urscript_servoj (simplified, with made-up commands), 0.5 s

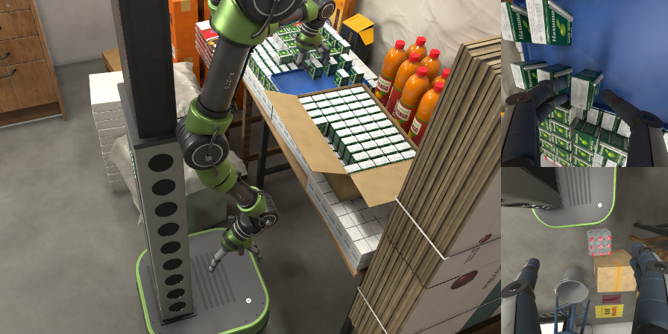R joints 1 -24 59 -1 -75 -1, 57 -221 700, 0 0 -100, 100 0 0, 126, tips 0 -75 146, 12 74 147, -12 74 147. L joints 14 10 82 -4 -109 -12, 530 330 958, 38 2 -93, -92 -5 -38, 48, tips 0 33 145, 12 -32 147, -12 -32 146. Torso joints 842. Base. Camera -231 -987 1976, 26 64 -72, 94 -33 5
right: servoj([0.0220, -0.4183, 1.0253, -0.0109, -1.3042, -0.0138])
right: rq_move(0)
right: set_thumb([0.000, -0.075, 0.146])
right: set_index([0.012, 0.074, 0.147])
right: set_middle([-0.012, 0.074, 0.147])
left: servoj([0.2450, 0.1676, 1.4298, -0.0646, -1.8991, -0.2060])
left: rq_move(159)
left: set_thumb([0.000, 0.033, 0.145])
left: set_index([0.012, -0.032, 0.147])
left: set_middle([-0.012, -0.032, 0.146])
set_torso([0.842])
set_base([0.000, 0.000, 0.0000])

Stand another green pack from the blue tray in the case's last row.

right: servoj([0.0211, -0.4179, 1.0250, -0.0104, -1.3045, -0.0132])
left: servoj([0.2500, 0.1441, 1.4591, -0.0673, -1.9116, -0.2117])
left: rq_move(173)
left: set_thumb([0.000, 0.028, 0.145])
left: set_index([0.012, -0.028, 0.146])
left: set_middle([-0.012, -0.028, 0.146])
